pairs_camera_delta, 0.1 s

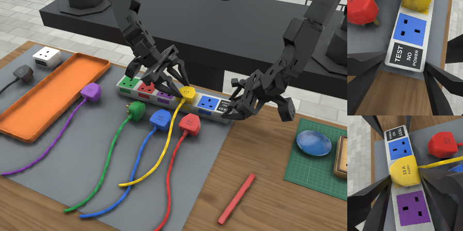R 22 -71 882, 62 72 32, -40 64 -66, 46. L 147 -19 864, -53 43 74, 40 -64 66, 60. Camera 1384, -2 -72 -70

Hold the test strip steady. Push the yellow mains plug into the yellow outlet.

R: grip=-10 | L: position x=+0 y=+0 z=+0 rotation rx=+0.0 ry=+0.0 rz=+0.1 grip=-10
